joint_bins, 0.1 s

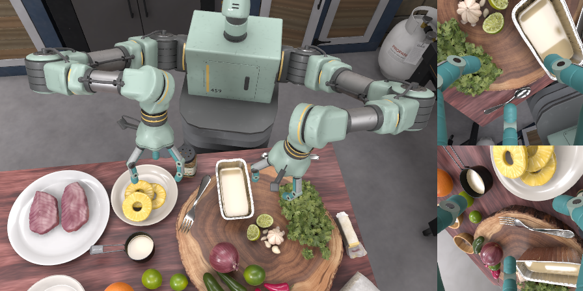R joints 121 40 -86 122 -120 116 89, 444 -155 183, 41 0 -91, -65 70 -29, 105, tips 0 -61 146, 52 30 146, -52 30 146. L joints 124 37 -93 101 -97 116 -55, 441 148 205, 3 -13 -99, 12 -98 14, 79, tips 0 51 147, 40 -23 147, -40 -23 147. Torso joints 271. Camera 845 38 1019, -51 -5 -86, -12 99 2

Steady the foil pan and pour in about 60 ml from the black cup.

126 130 124 129 120 120 118 189 128 128 128 128 128 128 128 128 128 124 128 130 128 128 124 134 150 128 128 128 128 128 128 128 128 128 128
